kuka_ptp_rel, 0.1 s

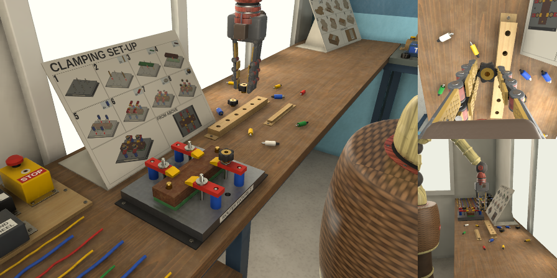R joints 10 6 33 100 -1 40 -112, 525 -93 148, 1 -1 -100, 98 22 1, 31. Torso joints 263. Base. Camera 7 630 460, 59 -65 -49, -75 -67 -1

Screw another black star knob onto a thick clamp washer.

PTP_REL {A1 -2.61, A2 -0.73, A3 0.22, A4 0.85, A5 0.01, A6 -0.35, A7 -4.72}
GRIP(21.4)
